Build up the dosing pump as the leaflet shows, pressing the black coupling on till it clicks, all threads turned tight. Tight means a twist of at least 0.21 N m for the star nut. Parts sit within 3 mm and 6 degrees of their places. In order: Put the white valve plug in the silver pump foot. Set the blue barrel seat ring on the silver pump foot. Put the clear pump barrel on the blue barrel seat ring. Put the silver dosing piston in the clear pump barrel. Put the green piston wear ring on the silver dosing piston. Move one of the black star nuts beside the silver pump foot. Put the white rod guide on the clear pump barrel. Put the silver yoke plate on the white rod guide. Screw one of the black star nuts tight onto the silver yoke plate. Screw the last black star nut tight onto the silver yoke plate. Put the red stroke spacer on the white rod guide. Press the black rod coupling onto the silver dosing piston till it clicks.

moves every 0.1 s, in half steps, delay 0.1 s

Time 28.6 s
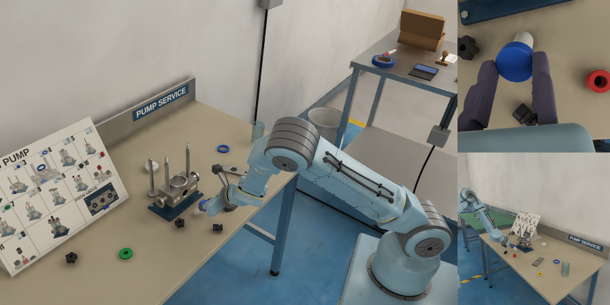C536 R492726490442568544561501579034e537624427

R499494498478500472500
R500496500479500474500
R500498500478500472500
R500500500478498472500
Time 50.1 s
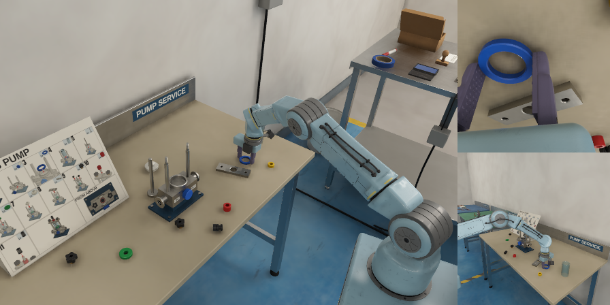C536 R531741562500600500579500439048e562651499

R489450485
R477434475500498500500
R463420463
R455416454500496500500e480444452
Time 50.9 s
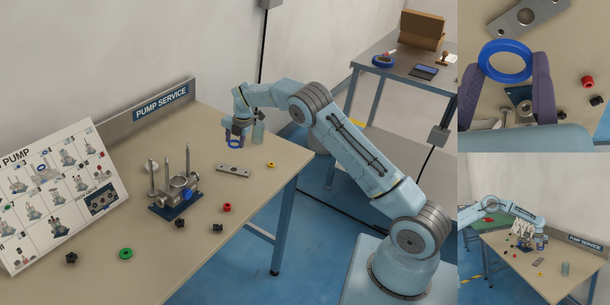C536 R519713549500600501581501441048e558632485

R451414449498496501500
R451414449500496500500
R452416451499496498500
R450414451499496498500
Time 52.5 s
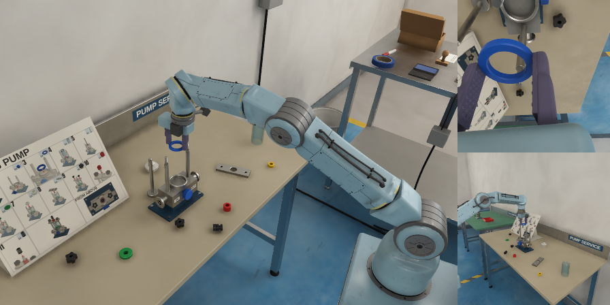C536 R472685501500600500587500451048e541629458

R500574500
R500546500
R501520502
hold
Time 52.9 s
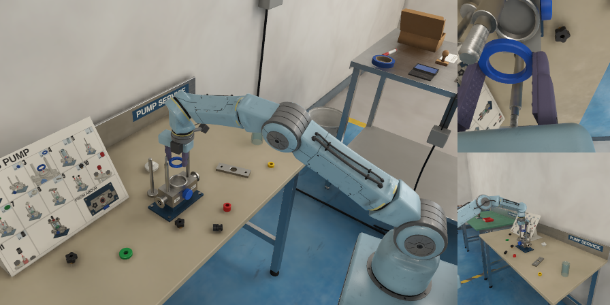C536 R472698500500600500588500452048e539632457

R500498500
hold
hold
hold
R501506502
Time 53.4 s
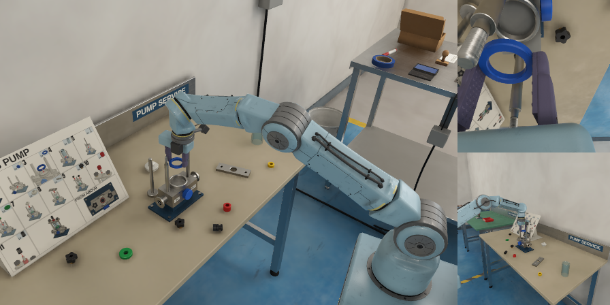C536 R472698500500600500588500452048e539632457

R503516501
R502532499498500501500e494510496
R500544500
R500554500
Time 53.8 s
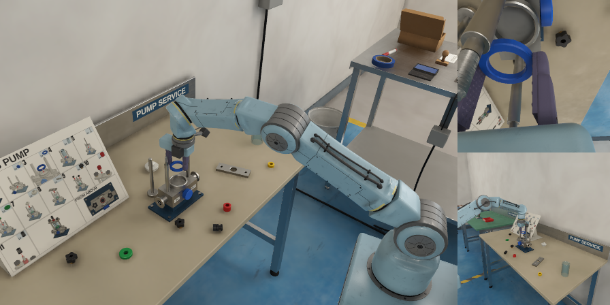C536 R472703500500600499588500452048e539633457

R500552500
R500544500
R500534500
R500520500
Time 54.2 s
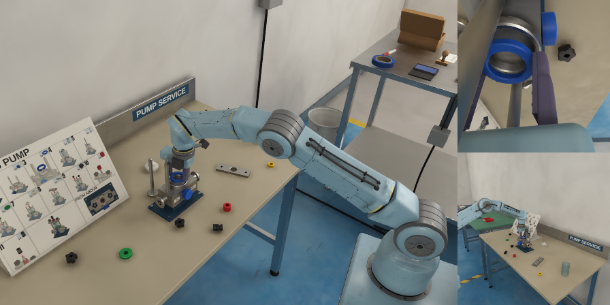C536 R472714501500600499588500452048e537638458

R500510500500500500510
hold
R502502499
hold
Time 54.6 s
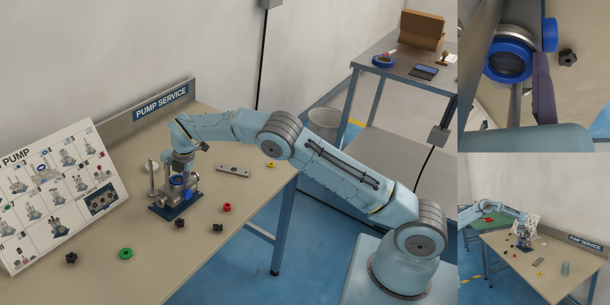C536 R472716501500600499588500452058e536639458

hold
hold
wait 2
R500494500
R500482500e498482496
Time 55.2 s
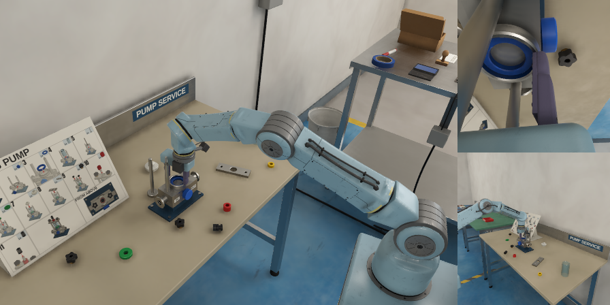C536 R473716500500600499588500452058e536639458

R500466500e498464496
R500454500e500452500
R500448500e502450499
R500446500e502450499
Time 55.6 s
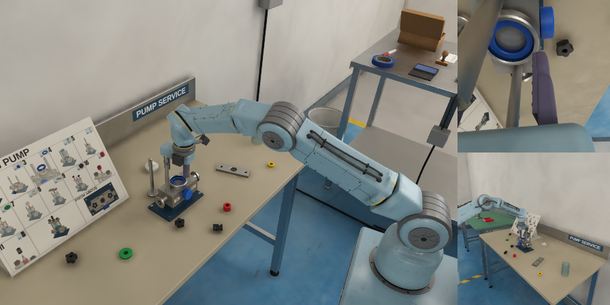C536 R473708501500600499588500452058e536632458

R499452498e502454499
R500466500e500460500
R500482500e498476501
hold
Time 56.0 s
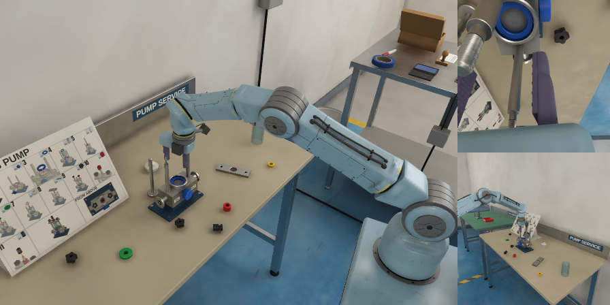C536 R473698500500600499588500452058e536622458

hold
hold
hold
R510496513502500499500
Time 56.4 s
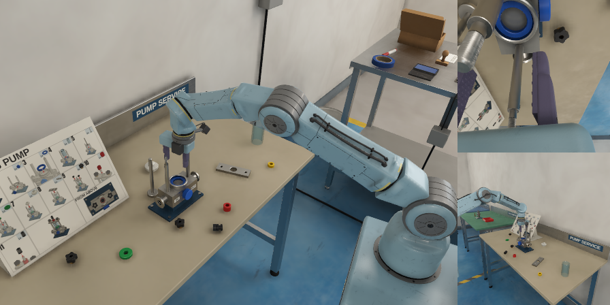C536 R473699500500600499588500452058e536621458

R523494530504498498500
R538488551504496500500
R552486569506494500500
R563488580507492497500
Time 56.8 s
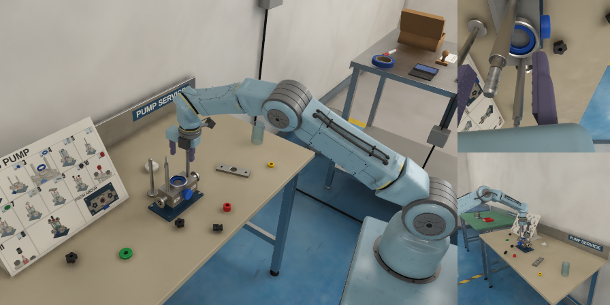C536 R479697508500600502589501454058e538619460

R565492584507492497500
R566500587507494497500
R569508589507494497508
R569514589509492496500e522504538
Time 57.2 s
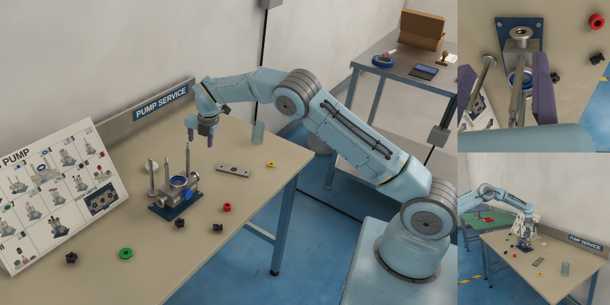C536 R493696527502600508591501459058e545616469

R568514587509492496500e522508538
R567514585507494497500e525512544
R568514587507494497500
R566514587507494497500
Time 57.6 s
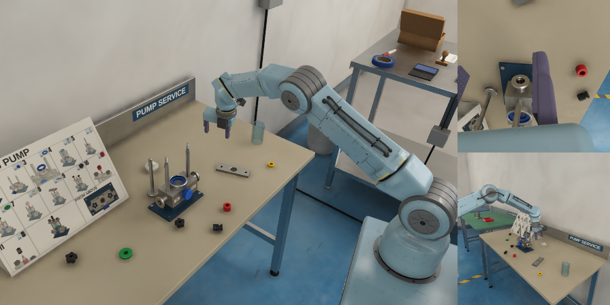C536 R507699546504599514593501464066e550618478

R565516584507492497500
R568516587510492498500
R565514586510494498500
R566516587507494497500
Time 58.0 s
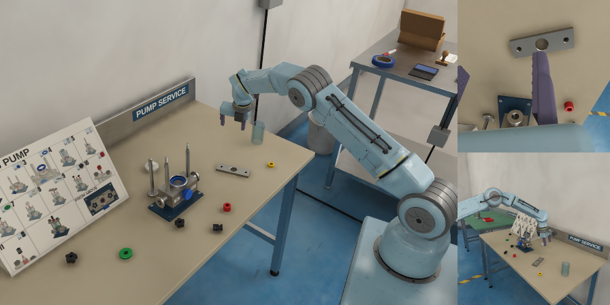C536 R522702564505598520595501469066e557622489

R567516589507492497500
R568514587507492497500
R567514583510494498500
R561518579508494499500
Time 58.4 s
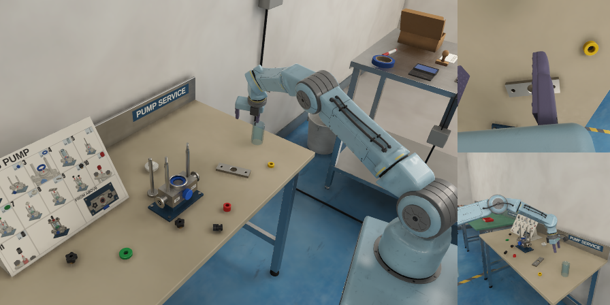C536 R534705581506597525596501474066e566630500

R551516567506494498500
R536514546504496498500
R521512526504498498500
R508506510
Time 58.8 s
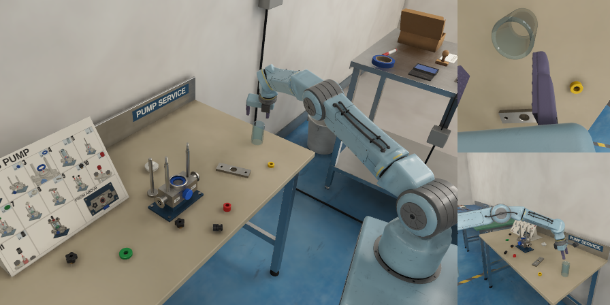C536 R546709596507595530597500478066e574641508

R502502504
hold
hold
R498508501
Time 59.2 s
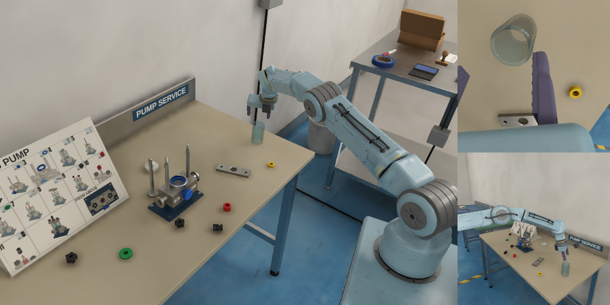C536 R546709597507595530597500478066e574642509

R499520503
R500536504
R500544504
R500542504
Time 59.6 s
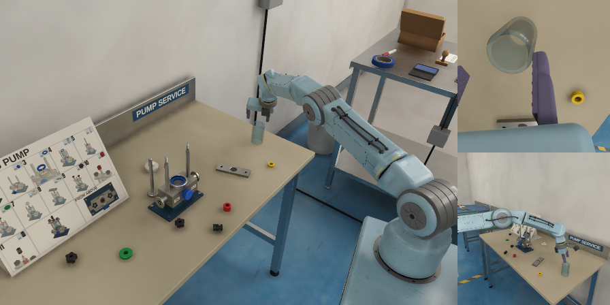C536 R546715598507595530597500478066e574646510

R500534504
R499520503
R498510501
R498504501
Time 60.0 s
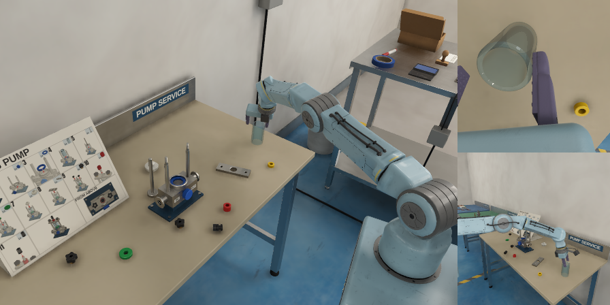C536 R546721598507595530597500478066e575653511

R498502501500500500473
hold
R498500501
hold
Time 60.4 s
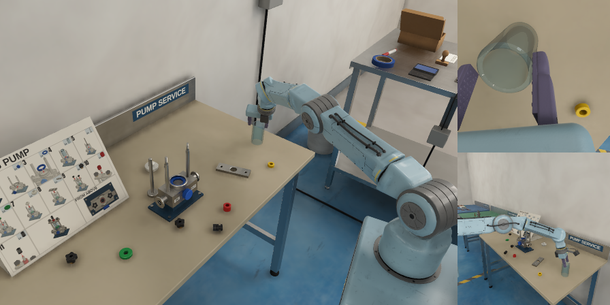C536 R545721598507595530597500478050e575654511

hold
hold
hold
hold
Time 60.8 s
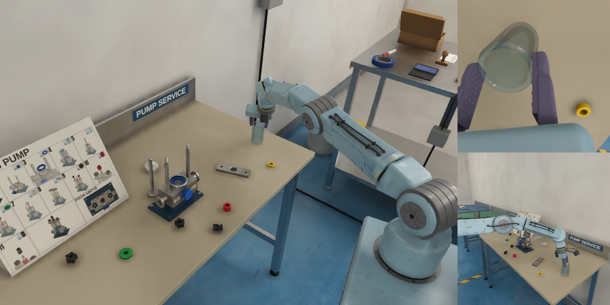C536 R545721599507595530597500478048e575655511

R502490499
R502478495
R491458482
R478444468e472426473
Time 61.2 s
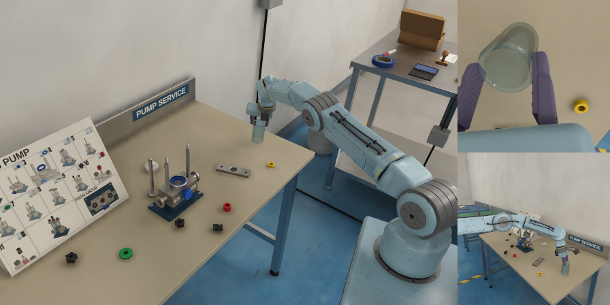C536 R546718598507595530597500478048e575651511

R463434452
R453432439498502501500
R449430432498504501500
R448430431500504500500
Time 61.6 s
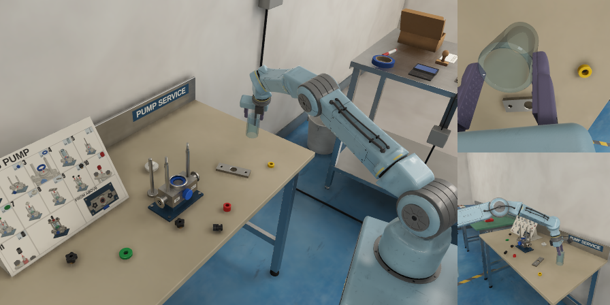C536 R537704587507595530597501477048e568634503

R448432431500504500500
R445430430
R447432433499504498500
R447432435
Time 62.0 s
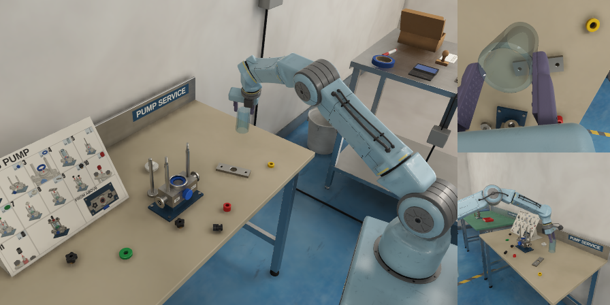C536 R526690572507595530597501474048e561618490

R446432431500504500500
R448432431e478460442
R448432431500502500500e479466444
R448432431500502500500e479470450
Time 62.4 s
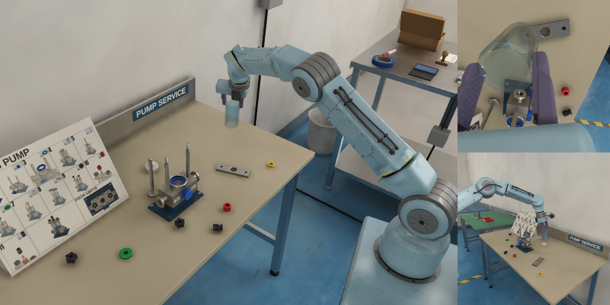C536 R515675557508595530596501472048e557609478

R447434433500504500500
R446442431
R442458427498502501500
R440470423500504500500
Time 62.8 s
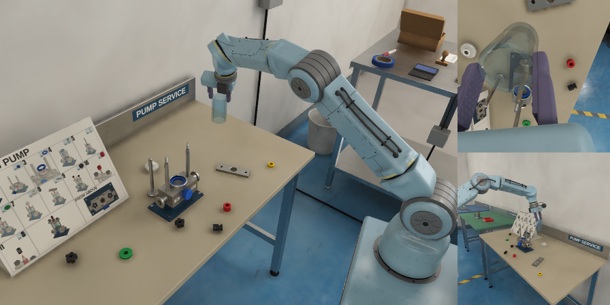C536 R503662541509595530595501470048e553603467

R435484416500504500500
R435496414
R434500413499502498500
R435502414500504500500
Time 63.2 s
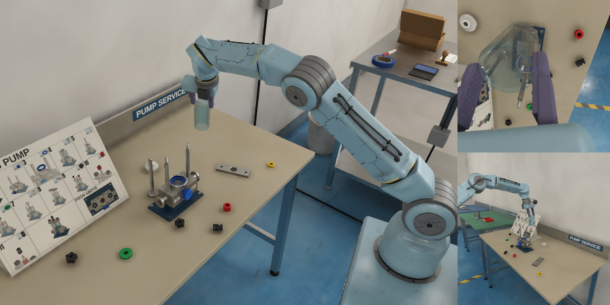C536 R490659523509595529595501468048e548603457

R435504414
R443512424500504500500e467528462
R453534439e469532467
R467560457500502500500e474528478
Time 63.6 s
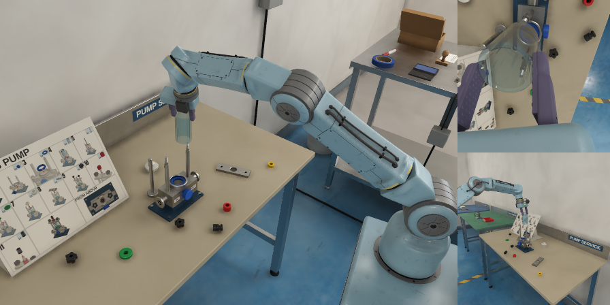C536 R476661506510595529594501465048e541607449

R485584480498504501500e479528487
R495600493e481530495
R500600500500502500500
R502592499500502500500
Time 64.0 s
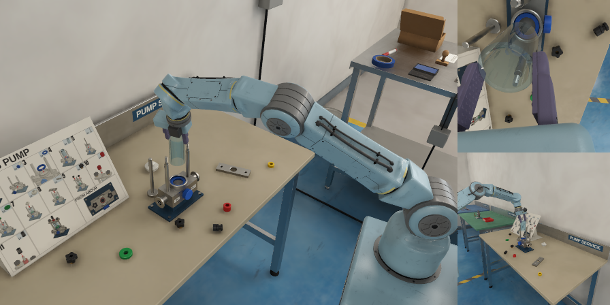C536 R473677502511595528593500463048e536614445

R500564500
R500540500
R502518499
R500504500
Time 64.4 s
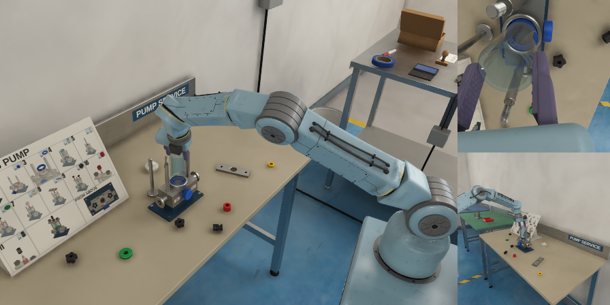C536 R473692502511595528593500462048e533619446

R500498500
hold
R500500500
R500504500
R498510501502500499500
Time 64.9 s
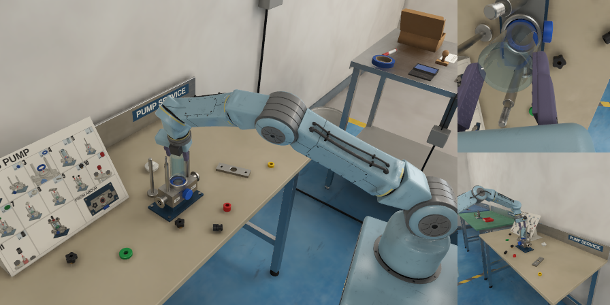C536 R473693502511595528593500462048e533619446

R498516501
R498516501502500499500
R500516500
R500514500
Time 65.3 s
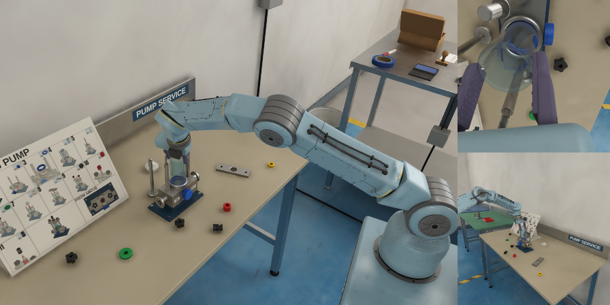C536 R473696502512595529593500462048e532621446

R500510500
R500506500
hold
hold
R500504500500500500510
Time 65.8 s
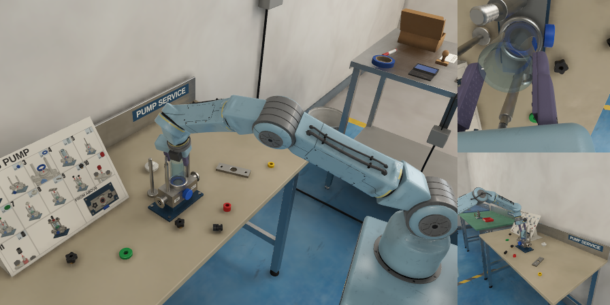C536 R473697502511595529593501462048e532622446

hold
hold
hold
R502494499
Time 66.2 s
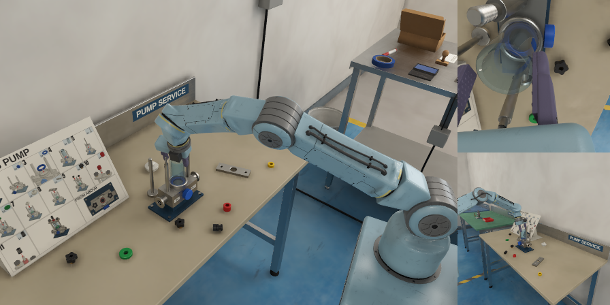C536 R473698502511595529593500463058e532623446

R504486498
R500472500500496500500
R494462502503492501500
R480462510504480500500
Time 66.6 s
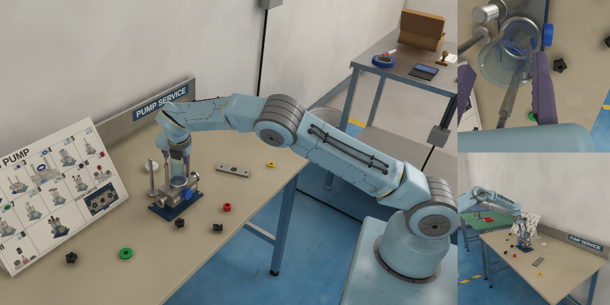C536 R473695502511595529593501464058e533620446

R462470518506464500500
R448484526509450501500
R436494528512442502500
R434502529512438502500
